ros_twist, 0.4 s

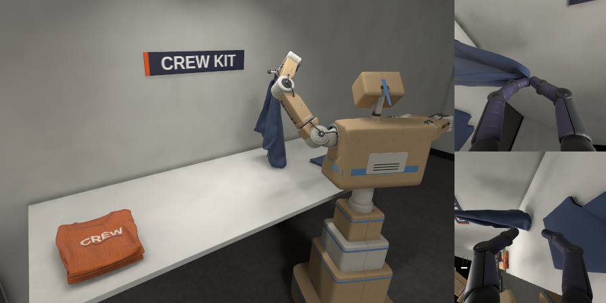R 517 -225 1037, 42 82 -39, 0 -42 -91, 39, tips 0 -28 146, 0 27 147. L 596 329 1388, 91 0 -43, 43 0 91, 0, tips 0 6 146, 0 -9 145. Base. Camera -1187 874 1633, 92 -12 -37, -13 -99 1

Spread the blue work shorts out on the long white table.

right_twist: {linear: {x: -0.001, y: -0.001, z: 0.108}, angular: {x: 0.00, y: 0.00, z: 0.00}}
right_gripper: {position: 0.039}
right_thumb: {thumb_x: 0.000, thumb_y: 0.000, thumb_z: 0.000}
right_index: {index_x: 0.000, index_y: 0.000, index_z: 0.000}
left_twist: {linear: {x: -0.002, y: 0.000, z: 0.110}, angular: {x: 0.00, y: 0.00, z: 0.00}}
left_gripper: {position: 0.000}
left_thumb: {thumb_x: 0.000, thumb_y: 0.000, thumb_z: 0.000}
left_index: {index_x: 0.000, index_y: 0.000, index_z: 0.000}
cmd_vel: {linear: {x: 0.000, y: 0.000}, angular: {z: 0.000}}
